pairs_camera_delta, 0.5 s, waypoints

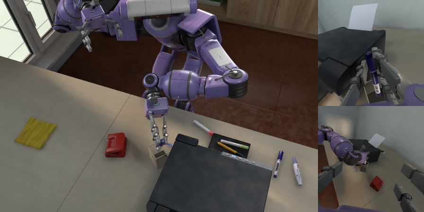R -222 -271 1301, 46 82 -34, -88 38 -28, 128. L 9 133 1222, 15 93 -34, -98 10 -16, 18. Camera 1211, -7 -62 -78

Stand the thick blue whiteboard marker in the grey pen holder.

R: position x=+0 y=+0 z=+0 | L: position x=+5 y=+37 z=+47 rotation rx=+0.1 ry=+0.0 rz=+0.1 grip=-18
